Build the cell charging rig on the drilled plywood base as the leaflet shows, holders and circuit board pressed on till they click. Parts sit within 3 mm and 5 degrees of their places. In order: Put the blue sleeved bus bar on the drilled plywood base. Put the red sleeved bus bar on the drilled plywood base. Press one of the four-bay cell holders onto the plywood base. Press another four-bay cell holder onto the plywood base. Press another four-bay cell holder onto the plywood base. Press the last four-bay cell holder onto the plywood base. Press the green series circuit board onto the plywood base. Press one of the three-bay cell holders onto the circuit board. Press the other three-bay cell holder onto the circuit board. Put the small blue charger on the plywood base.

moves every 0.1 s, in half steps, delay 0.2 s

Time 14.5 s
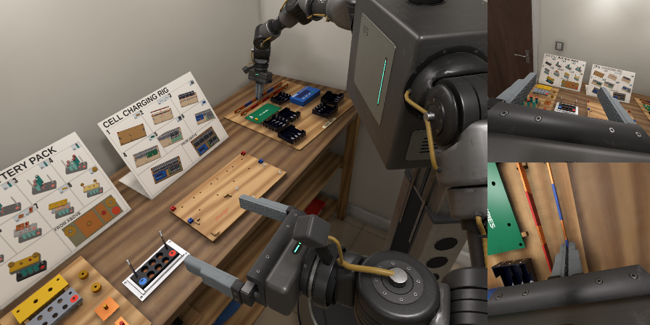C539 R494686598485597483426500567002e542581571 L484583319414507551551505586110e577629282

R503446490
R510444467
R518450435
R522460406500498500500
R523470392
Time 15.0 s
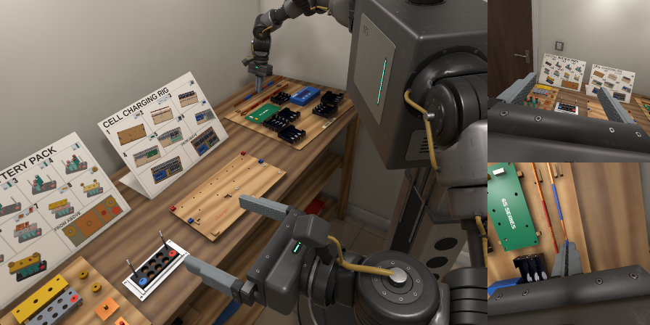C539 R495674592485598484426500567002e552572575 L484583319414507551551505586110e577629282

R521478388
R516484387
R512486385
R510488383
R506488381498498500500
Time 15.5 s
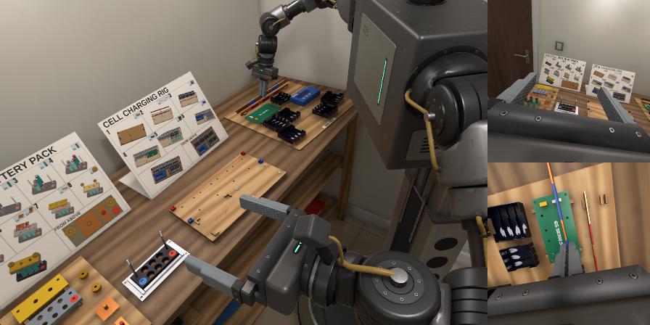C539 R500669564485598484425499567002e564570577 L484583319414507551551505586110e577629282

R504490383
R500490384e460498497
R498492384e443494492
R494492384
R492492384500498500500
